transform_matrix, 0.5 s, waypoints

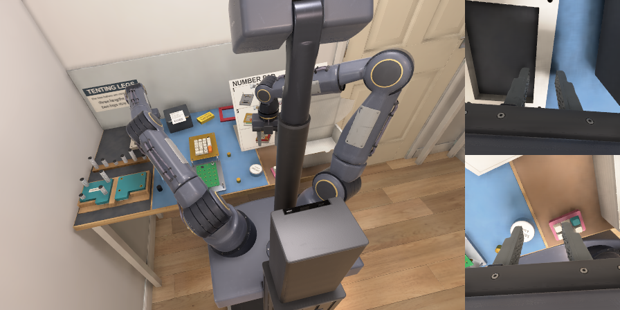R 310 -60 973, 0 0 -100, -27 -96 0, 50. L 632 418 878, 0 0 -100, -1 -100 0, 33. Base. Camera -325 138 1590, 70 -6 -71, -19 -98 -10
right matrix: 0.963 -0.268 0.004 0.310 -0.268 -0.963 -0.002 -0.060 0.005 0.001 -1.000 0.973; gripper: 0.050
left matrix: 1.000 -0.006 0.000 0.632 -0.006 -1.000 0.000 0.418 0.000 0.000 -1.000 0.878; gripper: 0.033
base: 0.000 0.000 0.000

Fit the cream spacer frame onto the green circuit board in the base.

right matrix: 0.963 -0.268 0.004 0.310 -0.268 -0.963 -0.003 -0.060 0.005 0.002 -1.000 0.973
left matrix: 1.000 -0.005 0.002 0.632 -0.005 -1.000 0.000 0.417 0.002 0.000 -1.000 0.875; gripper: 0.009
